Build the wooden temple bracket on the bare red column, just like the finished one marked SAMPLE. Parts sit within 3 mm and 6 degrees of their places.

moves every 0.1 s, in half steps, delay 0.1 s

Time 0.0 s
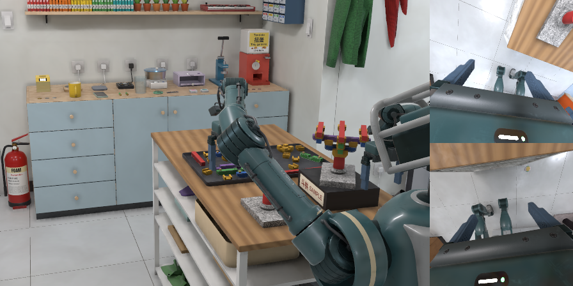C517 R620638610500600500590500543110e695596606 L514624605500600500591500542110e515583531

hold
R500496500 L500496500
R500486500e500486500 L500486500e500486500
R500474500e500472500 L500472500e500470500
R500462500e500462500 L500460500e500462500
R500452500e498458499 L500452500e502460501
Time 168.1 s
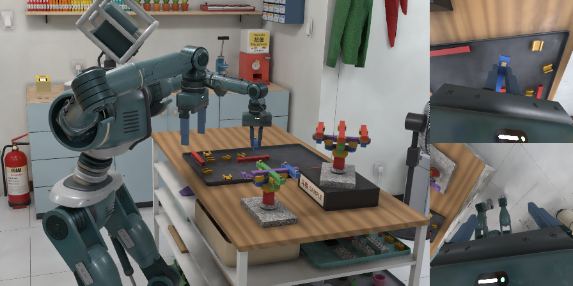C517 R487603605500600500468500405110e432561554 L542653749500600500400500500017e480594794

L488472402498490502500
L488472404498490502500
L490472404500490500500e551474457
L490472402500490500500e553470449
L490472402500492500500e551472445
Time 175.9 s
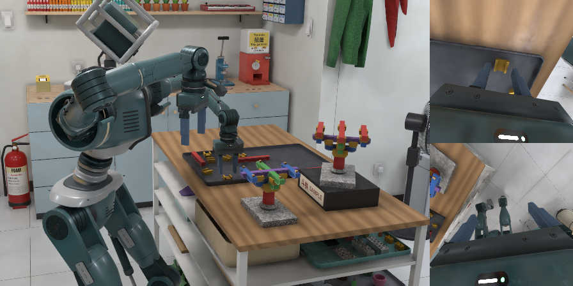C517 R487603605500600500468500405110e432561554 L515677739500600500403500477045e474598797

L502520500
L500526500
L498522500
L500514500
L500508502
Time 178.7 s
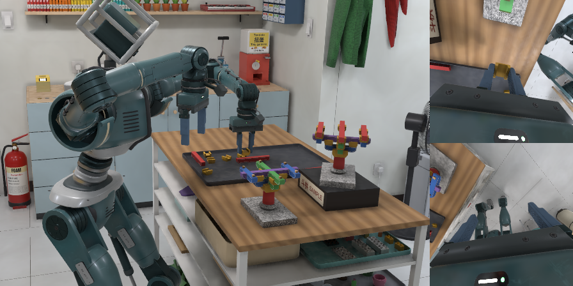C517 R487603605500600500468500405110e432561554 L530646708499600500404500472030e499586778

L537452423500496498500
L537470423e541472425
L535490427500498500500e535480427
L527512446
L517528470
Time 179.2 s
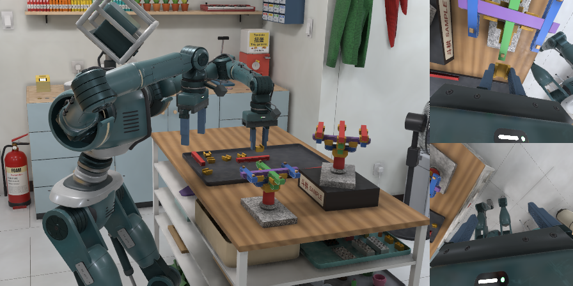C517 R487603604500600500468500405110e432561554 L540638688499600501405500469030e511578758

L508528488498498498500
L502520498
L500510500
hold
hold
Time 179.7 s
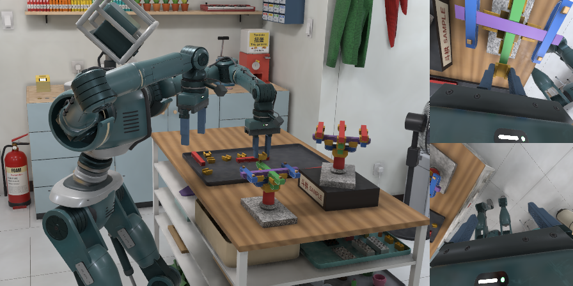C517 R487603605500600500468500405110e432561554 L542643685500600500405500469030e513580754

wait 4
L498504500
L496506500500498500500
L496506500
L498504500
L500506500
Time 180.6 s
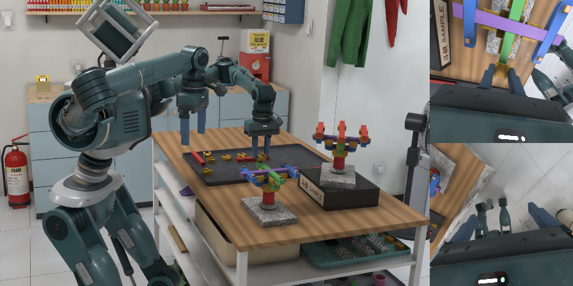C517 R487603605500600500468500405110e432561554 L541644685500600500405500468030e513581754

L500508500
L500510500
L500508500
L502504498
L502502498
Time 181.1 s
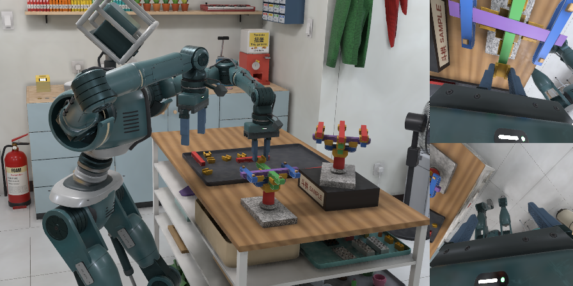C517 R487603605500600500468500405110e432561554 L541646685500600500405500468030e513582754

L500502498500502500500
hold
hold
L500502500500500500510
hold
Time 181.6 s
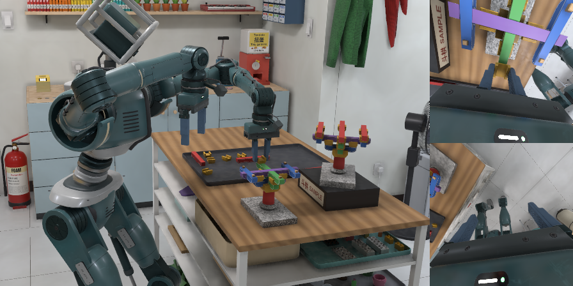C517 R487603605500600500468500405110e432561554 L541646685500600500405500468030e514582754

hold
hold
L500492500
L500480500
L500470508
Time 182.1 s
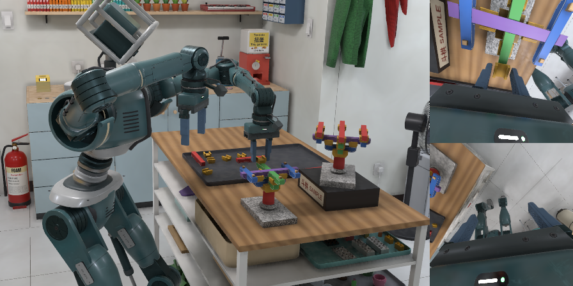C517 R487603605500600500468500405110e432561554 L541646685500600500405500468040e513582754

L500464524
L497472548500498500505
L495494574e469502561
L492514592500498500500e461512571
L492524598500496502500e455518573
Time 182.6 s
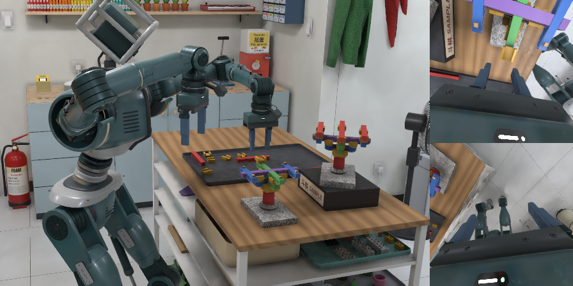C517 R487603604500600500468500405110e432561554 L540639695500600500405500468045e509580763

L492528600
L492528600502496500500
L492530600502496500500
L494530598500496500500
L494530598
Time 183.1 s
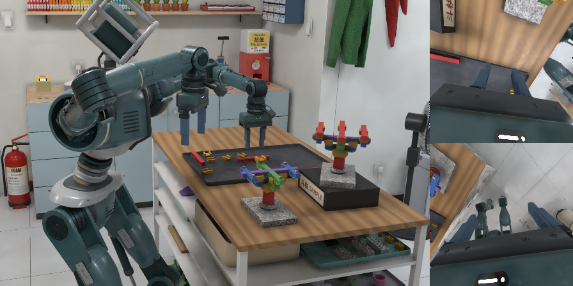C517 R487603605500600500468500405110e432561554 L538647723500600500407500464045e494588783

L492530600502498500500
L492530600502496500500
L492528598500496500500
L492528598500496500500
L494530598502496500500
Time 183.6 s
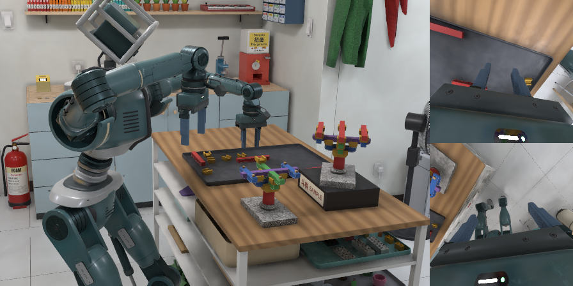C517 R487603605500600500468500405110e432561554 L536655751500600500408500461045e476595796

L494530600502496500500
L492528600
L492528598500496500500e460514509
L492530598e468516507
L494530598500496500500
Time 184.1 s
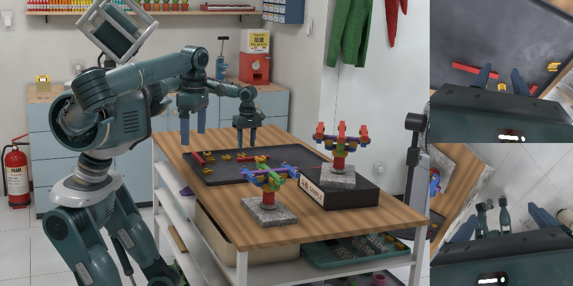C517 R487603605501600500468500405110e432561554 L534663778500600500409500458045e463599800

L492532598502496500500
L492536590502496500500
L495540576
L497538554
L500530528
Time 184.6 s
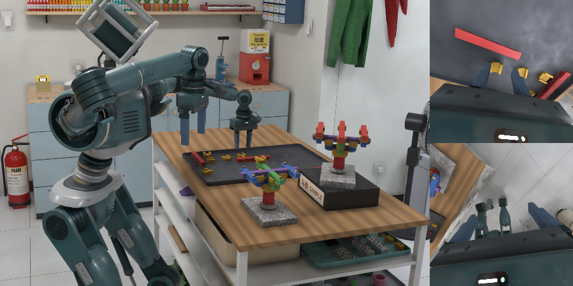C517 R487603605501600500468500405110e432561554 L532673803499600500410499456045e460601801

L500518510
L500508502
hold
hold
hold
hold
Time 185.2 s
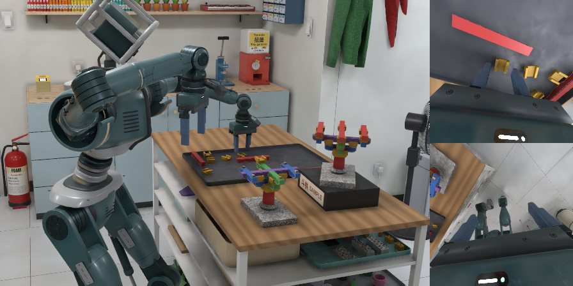C517 R487603605500600500468500405110e432561554 L532678807499600501410500456045e461600801

L500506498500498498500
L500514498500496498500
L500522500
L502526500
L500522500
L500516500
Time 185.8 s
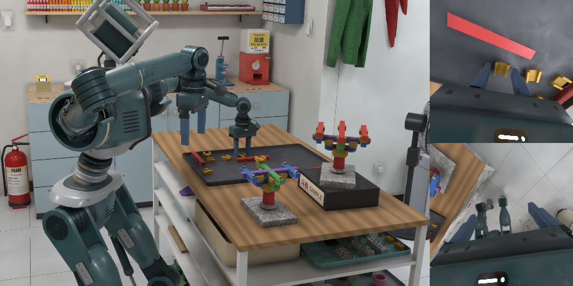C517 R487603605500600500468500405110e432561554 L532682807500600501411500454045e462600801

hold
hold
hold
L500500500498500500481
hold
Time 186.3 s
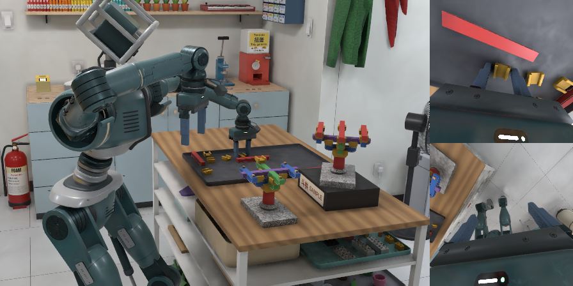C517 R487603605500600500468500405110e432561554 L532684807500600500411500454044e463600800

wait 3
L500500500500500500495
hold
hold
L500488500
L500472496
L502456480
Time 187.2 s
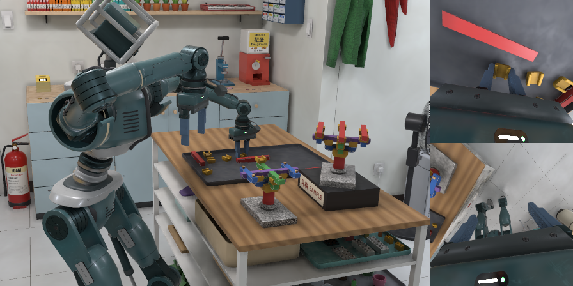C517 R487603605500600500468500405110e432561554 L532683807500600500411500454030e463600801

L509448462
L515450436500502500500
L519458416500504500500
L522464408500504500500
L524468404500504502500
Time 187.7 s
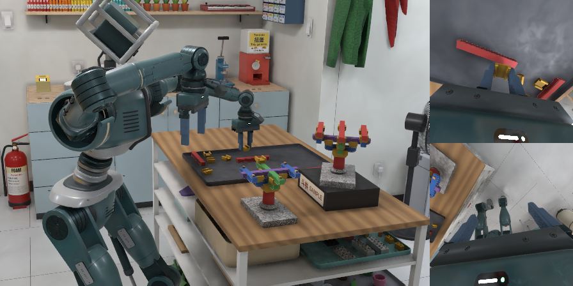C517 R487603605500600500468500405110e432561554 L535670793501600500411501455030e462599801

L524472404500504502500
L522472404500504500500
L522472404
L522472404498504500500
L522472404
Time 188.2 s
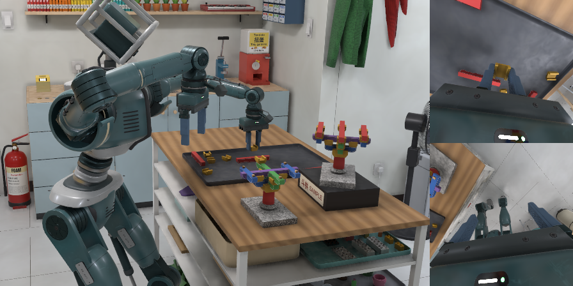C517 R487603605500600500468500405110e432561554 L542662767501600501409501458030e474596797

L524472404500504500500e559478465
L524470404500504500500e561474461
L524470404500504500500e559472457
L522472404
L524470404498504500500
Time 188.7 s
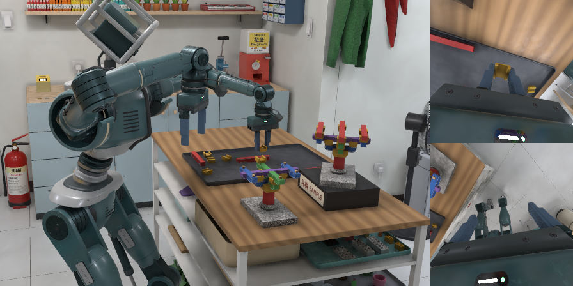C517 R487603604500600500468500405110e432561554 L548654740500600501408500462030e490591787

L524472404498504500500
L522472404500504500500
L522472404500504500500
L522470404e545476429
L524472404500504498500e541472423
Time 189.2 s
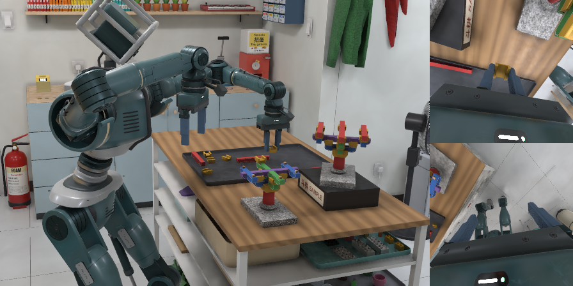C517 R487603605500600500468500405110e432561554 L554646713500600500406500465030e506585770

L524472404
L522478406498504500500
L519486414
L515500434500502498500
L511514456500502498500
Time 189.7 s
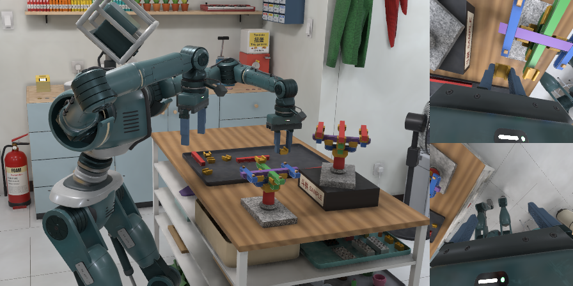C517 R487603604500600500468500405110e432561554 L560640688500600500405500468030e516581748

L506518478
L502516494
hold
hold
hold
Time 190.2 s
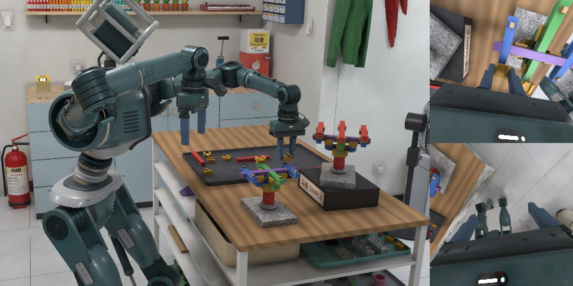C517 R487603605500600500468500405110e432561554 L562643682501600500405501469030e517582742

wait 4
L500506502500500502500
L500510504
L500508502
L500504500
L500506500
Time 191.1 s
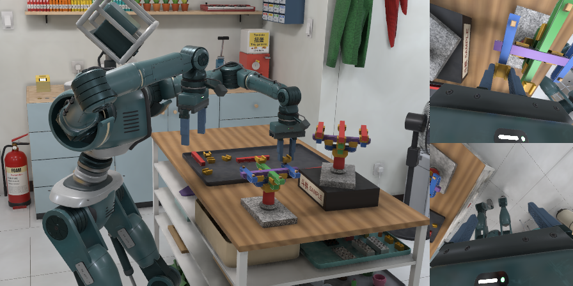C517 R487603605500600500468500405110e432561554 L562645682500600500405500469030e517583742

L500510500
L500510500
L500508500
hold
L502502500
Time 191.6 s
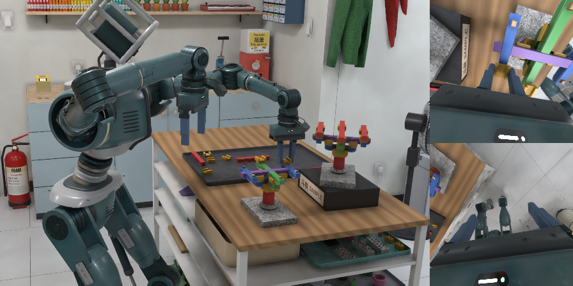C517 R487603605500600500468500405110e432561554 L562647682500600500405500469030e518584742

L502502498
hold
hold
hold
L498500500498500500510
hold
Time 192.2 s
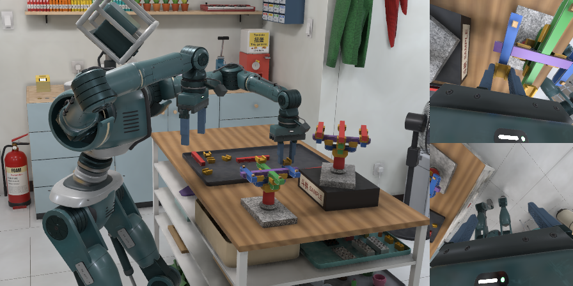C517 R487603605500600500468500405110e432561554 L562647682500600500405500469030e518584742

hold
hold
L502494500
L502480500e498482496
L496468508e496480506
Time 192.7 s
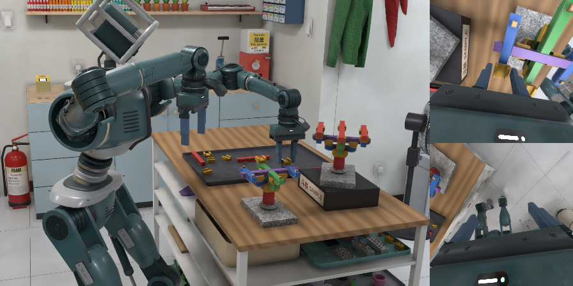C517 R487603605500600500468500405110e432561554 L562646682500600499405499469040e518584742

L490462524500498500500e492482524
L481474550500496500505
L471494574500494500500
L464514589502492500500
L464524593502490502500
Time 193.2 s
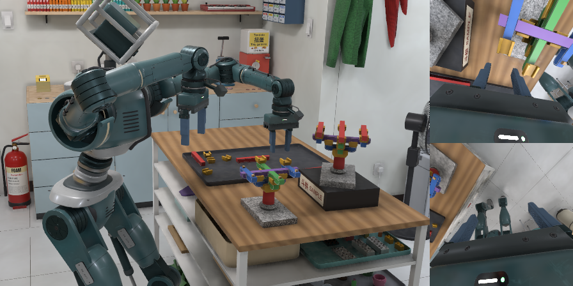C517 R487603605500600500468500405110e432561554 L557640695500600499406500465045e514581753

L464528595500490502500
L462530595500490500500e449514581
L462528595500490500500
L462528593500490500500
L462530593500492502500
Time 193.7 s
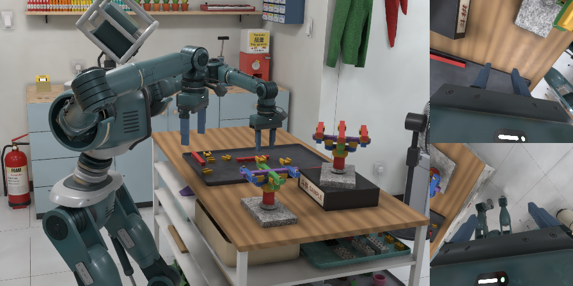C517 R487603605500600500468500405110e432561554 L546648721501600499410500456045e500585777

L462530595502492502500
L462528595502490500500
L462528593500490500500
L462528593500490502500
L464528595500490502500
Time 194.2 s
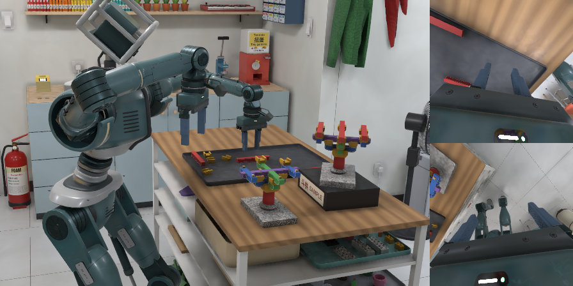C517 R487603605500600500468500405110e432561554 L536656747500600499414500448045e480594794

L464528595502490500500
L462528593502490500500
L462528593500490500500e422526519
L462530593500490500500e428528513
L464530593500490500500e432520509
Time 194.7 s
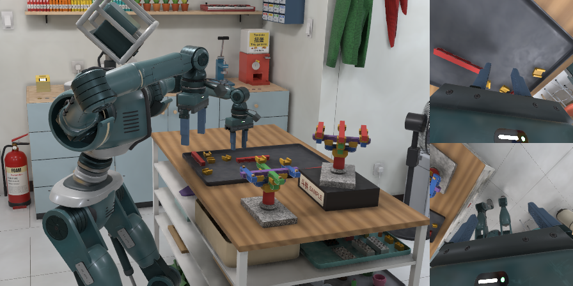C517 R487603604500600500468500405110e432561554 L525664774500600499420500440045e458601802

L462532593502492500500e440512505
L467536587502492500500e452514501
L471538574500492500500
L479536552500494500500
L490532528
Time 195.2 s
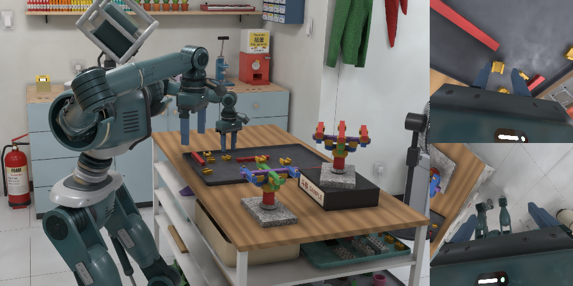C517 R487603605501600500468500405110e432561554 L516674797500600499425499434045e443606803

L498520510
L500508502
hold
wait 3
L500506498
L502514498502498500500
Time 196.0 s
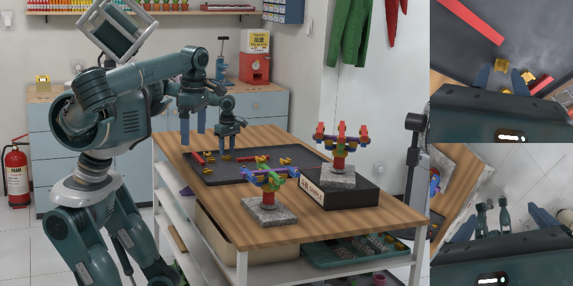C517 R487603605500600500468500405110e432561554 L515677799500600500425500434045e442606803

L502522500
L500528500
L498524500
L500516500
hold
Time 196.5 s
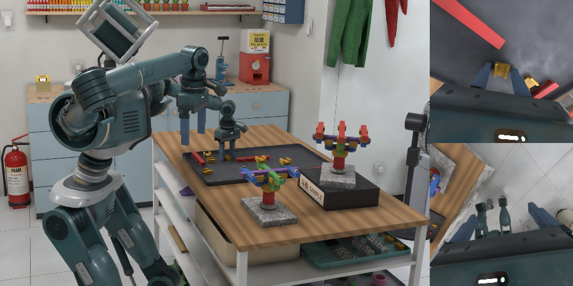C517 R487603605500600500468500405110e432561554 L515683799500600500426500433045e444605803

L500502500
L500500500500500500481
hold
L500500500
hold
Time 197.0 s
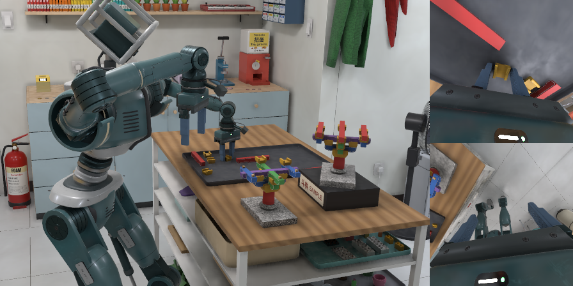C517 R487603605500600500468500405110e432561554 L516684799500600500426500433036e445605803

hold
hold
L500500500500500500495
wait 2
L500486500
L500470496
L506454478500502500500e494504500
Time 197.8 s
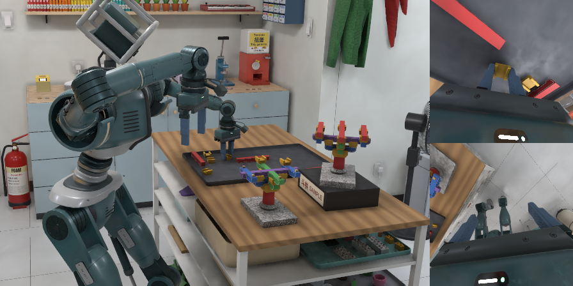C517 R487603605500600500468500405110e432561554 L516682799500600500426500433030e444605803

L517442456500504500500e504502500
L527444432500506500500e524494500
L533452417500508500500e544488499
L536460409500508502500e554488497
L536462405498508500500
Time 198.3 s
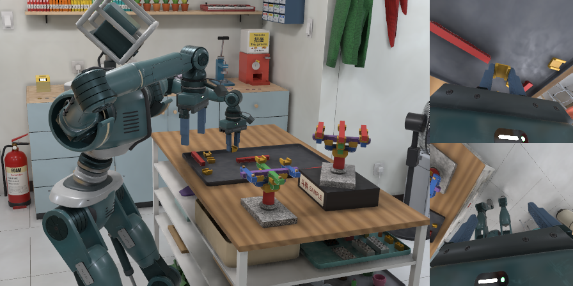C517 R487603605501600500468500405110e432561554 L522668782500600501422501437030e449604803

L536466405498510500500
L538466405500510500500
L536466405500508500500
L536464405500508500500
L536464407498510500500
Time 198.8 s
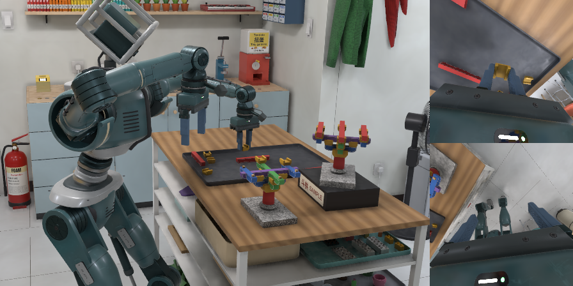C517 R487603605500600500468500405110e432561554 L532658756500600501417501444030e469598799

L538464407498510500500
L538464405500508500500e579466451
L536466405500508500500e575462445
L536466405500510500500e569464441
L536464407500510500500e565468435
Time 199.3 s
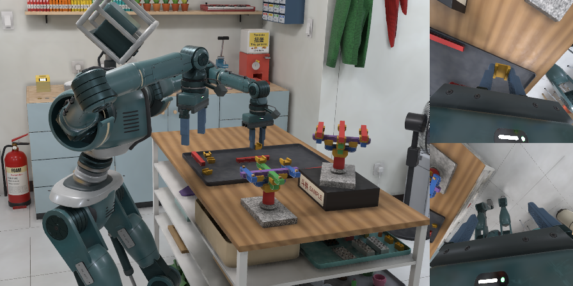C517 R487603605500600500468500405110e432561554 L542648729500600501413500451030e491589786

L536466405498508500500e561470429
L538468405498508498500
L538472405500508498500
L538474403500510500500
L538478403500510500500
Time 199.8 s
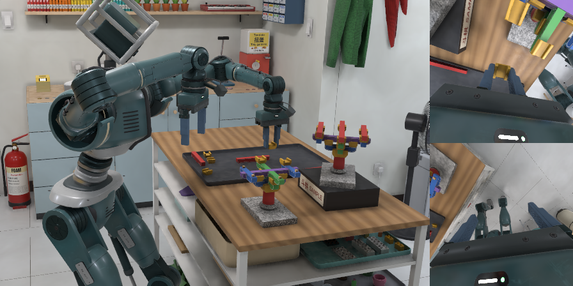C517 R487603605501600500468500405110e432561554 L553639702500600501409500459030e508581765

L538482403500508498500e536486405
L538488401498508498500e530490400
L538494401498510498500e526500394
L538504403500508500500e516508392
L534512411500508498500
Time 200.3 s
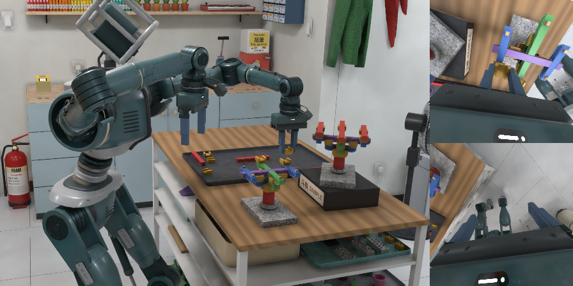C517 R487603605501600500468500405110e432561554 L563636675500600501406500467030e517579737

L525522434500506498500
L517528462
L510526484
L504518496
hold
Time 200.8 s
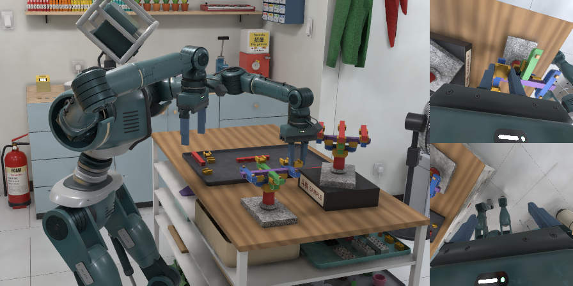C517 R487603605500600500468500405110e432561554 L568642662500600501405500470030e519584718

L500502502
hold
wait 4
L502504498
L502506498
L500506498
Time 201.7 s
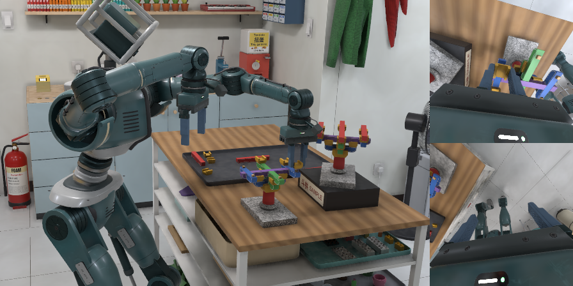C517 R487603605500600500468500405110e432561554 L568643662500600501405500470030e519584718

L500506500
L500506500
L500508500
L500512500
L502514500
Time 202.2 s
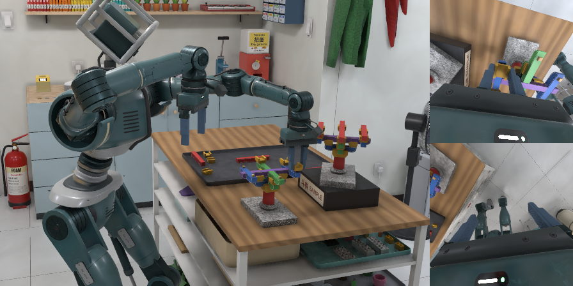C517 R487603605500600500468500405110e432561554 L568645662500600501405500470030e519585718

L502510500
L500504500500498500500
hold
hold
hold
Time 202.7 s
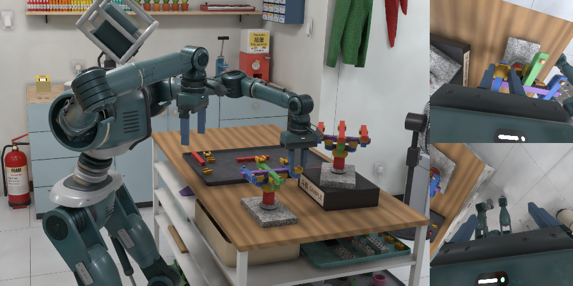C517 R487603605500600500468500405110e432561554 L569647662500600501405500469030e519586718

L500500502500500500510
hold
hold
hold
L500492500
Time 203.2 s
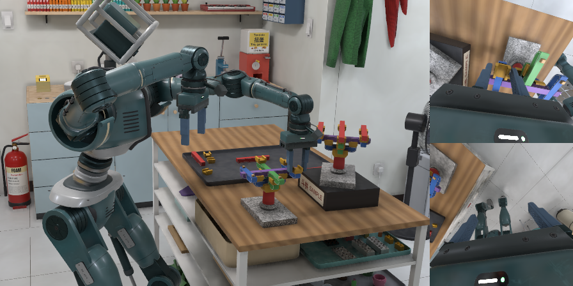C517 R487603605500600500468500405110e432561554 L569647662500600501405500469040e519586718

L500480500
L496466508
L486454526e497468536
L473458552500500500505e495464570
L463474577e492476598
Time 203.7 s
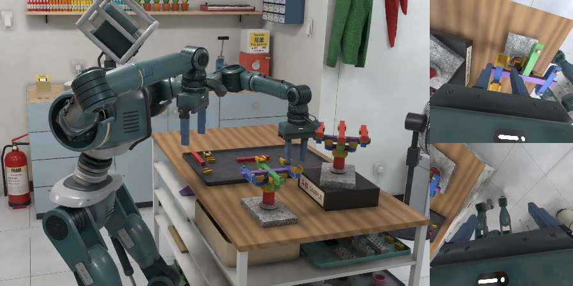C517 R487603604500600500468500405110e432561554 L566638666501600501405501469040e519582722

L456490593500502502500e484484612
L452498597
L450504597
L450510597
L452514595500502502500
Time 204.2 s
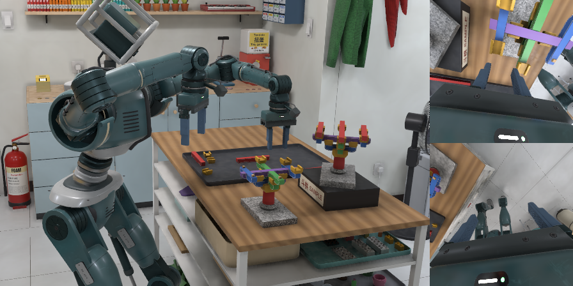C517 R487603605500600500468500405110e432561554 L554637691501600500405501470045e514578751

L452518595
L454522597502502500500
L454526595
L452526593e433524579
L452528593500502502500e429526571
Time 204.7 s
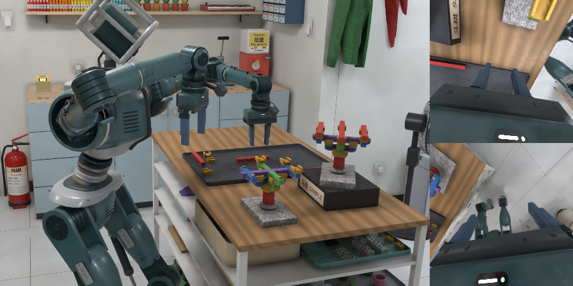C517 R487603605500600500468500405110e432561554 L541642718501600500404501471045e500585777

L454530593
L454530593
L454530591
L454530591
L454530593502502500500
